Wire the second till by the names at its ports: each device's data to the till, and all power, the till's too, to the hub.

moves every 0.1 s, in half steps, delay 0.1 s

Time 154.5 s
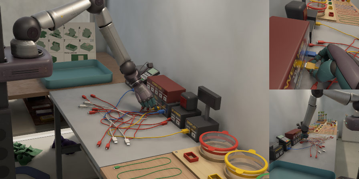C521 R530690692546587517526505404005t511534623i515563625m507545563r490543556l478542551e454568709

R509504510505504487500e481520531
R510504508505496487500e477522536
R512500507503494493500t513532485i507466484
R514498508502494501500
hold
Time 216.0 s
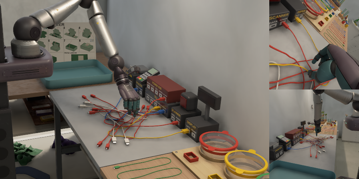C521 R502683654500600499561499421010t515529625i515565625m507543574r490540566l479539560e444565718

R507562586528444504500
R520538604533444493500
R531512615535448486500
R538488618536452479500
R541470612535458475500
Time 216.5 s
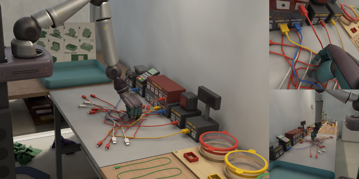C521 R504694674497598518587511452010t515529625i515565625m507543574r490540566l479539560e459558695

R541458599533464474500
R537452583529472475500e518482419
R532454566523478479500i499499501
R523462545517484483500
R513474527511490489500
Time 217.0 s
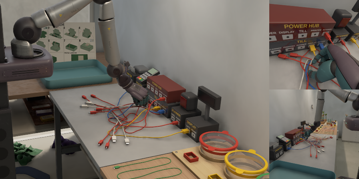C521 R513686693507592537597503475010t515529625i515565626m507543574r490540566l479539560e464553678

R506486513i500498500
Ri500499499
Ri500499499
Rt501500499
Rm500500501
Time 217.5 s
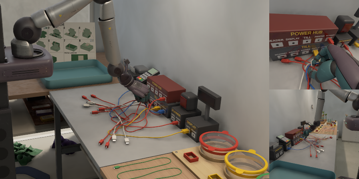C521 R514683696509591541598500478009t514529625i515564625m507543574r490540566l479539560e464552675

hold
Rt501500500
hold
hold
Rt501500501
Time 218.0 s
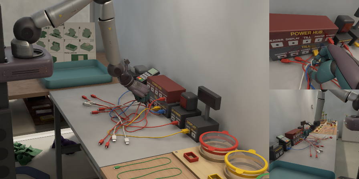C521 R514683696509591541598500478009t515530624i515564625m507543575r490540566l479539560e464552675

hold
R498500499t500500501i500499500
R500502500t500505499i501494499m500500498r500500499l500500499
R503504499t500506500i501495500m499500500r499500500l500499500
Rr499500500
Rt499504500i500496500m500500501r500500501
Rt499505500i500495500
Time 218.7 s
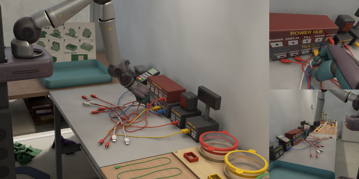C521 R515684696509591541598500478002t515534625i516560625m506543574r490540566l479539560e464553675

R498498499t500505500i501495500l500501500
Rt501506500i501494500
Rt501507499i501493499
Rt501508499i501492498
Rt500508499i501492498
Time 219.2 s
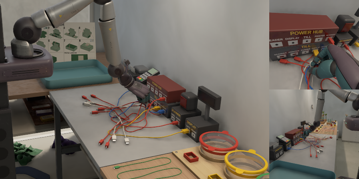C521 R515684696509591541598500478000t515539625i516556627m506543574r490540566l478539560e465553675

hold
hold
Rt500505499i501494498
Rt501506498m500500499r500500499l501500499
Rt501511496i502490496m500500497r500500497l501500498
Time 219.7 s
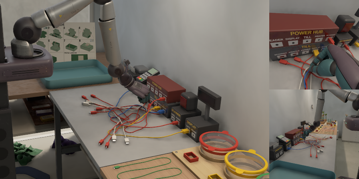C521 R515684696509591541598500478000t515542626i516553626m506543574r490540566l479539560e464553675

Rt501505498i501495499l500500497
Rm500500497r500500497
Rt501504498m500500498r500501498l500500498
Ri501495498
Rt500504498
Rt501505498
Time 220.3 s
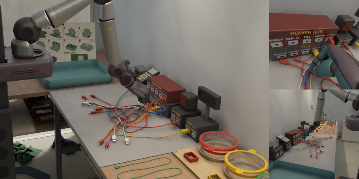C521 R515684696509591541598500478000t515541625i517552626m506543570r490541562l479540556e464553674

Rt500505498m500500499r500500499
R498490506t500503498i500497499
R495480513500502500500t500497499i499502500m500500502r500500502l500500502
R497478531500508500500t500492500i499508500m500500504r500499503l500499502
R501490548500518500500t500491500i499509500m500500505r500500504l500499503
R505504560502524501500l500500502
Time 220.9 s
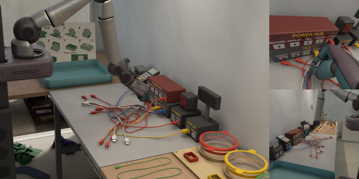C521 R515682698510591541597500477000t515539624i516555625m506543572r490540564l479539557e463551677

R506514567500528500500
R507514560501526498500
R505512553501524498500
R503508537
R503504520500510500500t500501500
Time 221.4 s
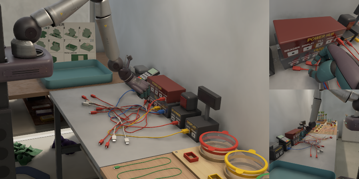C521 R516684711517590539592500460006t515532624i516562626m507543575r490541566l478539559e457554696

hold
hold
hold
R498502499
R501512503500496500500
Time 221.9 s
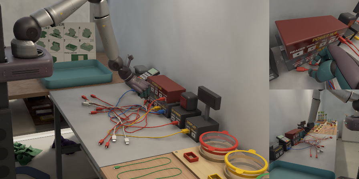C521 R517684714518591538590500456005t515533624i516562626m507543575r490541566l478539559e454555701

R505524508500494500500
R506536511500492500500
R508542514
R505540508500496500500
R504534506
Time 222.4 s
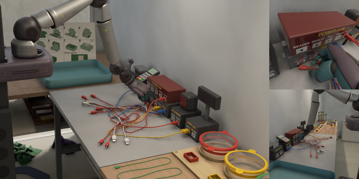C521 R518691716517591539592500460005t515533624i516562626m507543575r490541566l478539559e457560701

hold
R500510500
hold
hold
Ri499502501
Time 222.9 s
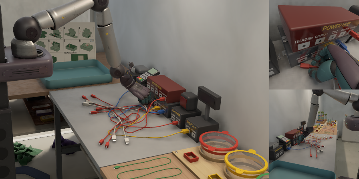C521 R518694717517591539592500460004t515533624i516560625m507543575r490541566l478539559e458565702

Rt500500501
Rt500503501i500497501
Rt500504500i500495500
Rt500506500i501494500
Rt500507499i501493499
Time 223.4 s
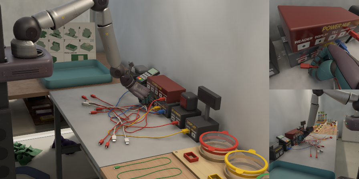C521 R518694717517591539592500460001t515535625i516557626m506543575r490541566l478539559e458565702

Rt500504500i501494499
Rt500506498i501493498m500500499
Rt501511496i502489496m500500497r500500497l501500498
Rt501514495i503486495
Rm500500497l501501497
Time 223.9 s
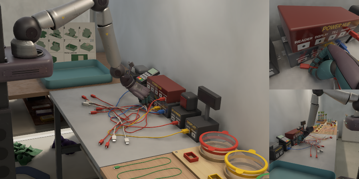C521 R518694717517591539592500460000t516536625i517553626m507543573r490541565l479539558e458565701

Rm500500497r500500497
Rm500500497l501500498
Ri500488495m500500497r500500497l500500498
hold
Rm500500497r500500497l500500498
